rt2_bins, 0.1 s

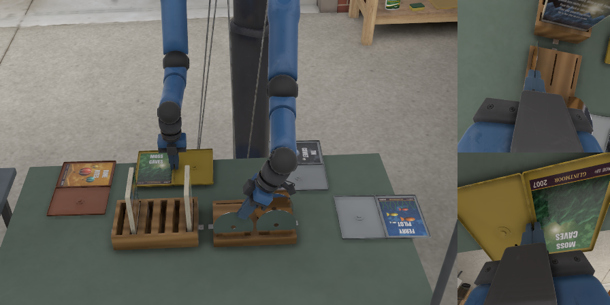R 475 -6 23, 0 -1 -100, 50 -87 0, 5. L 667 364 122, 25 -43 -87, -86 -50 0, 1. Base. Camera 1722 910 1303, -68 -38 -63, -47 88 -2

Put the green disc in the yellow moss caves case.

0 128 128 127 128 128 128 195 128 128 128 128 128 128 255 128 128 128
